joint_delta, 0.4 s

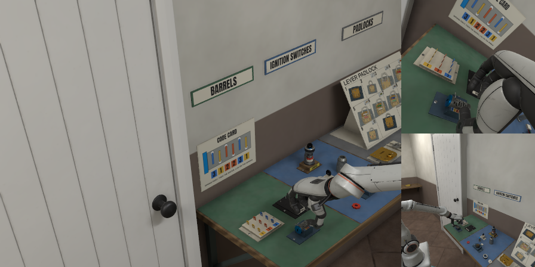R joints -17 -17 135 -35 21 32, 530 123 58, 16 0 -99, 98 8 16, 22, tips 22 36 160, 23 98 161, 9 61 100, -14 56 89, -31 56 81. Torso joints 338. Base. Camera -526 939 1144, 79 -36 -49, -45 -89 -8

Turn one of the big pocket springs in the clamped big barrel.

R415476529207604834511t499493501i499506500m500501506r500500504l501500503 B500500500
